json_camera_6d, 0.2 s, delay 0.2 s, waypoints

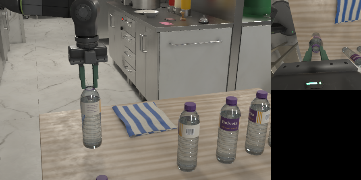R -143 -19 1032, 0 93 36, 95 -11 28, 26. Camera 608, -1 -93 -36
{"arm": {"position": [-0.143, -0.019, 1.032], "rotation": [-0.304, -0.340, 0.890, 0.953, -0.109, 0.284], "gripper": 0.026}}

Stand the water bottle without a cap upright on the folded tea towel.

{"arm": {"position": [-0.103, -0.057, 1.103], "rotation": [-0.304, -0.339, 0.890, 0.953, -0.113, 0.282], "gripper": 0.021}}
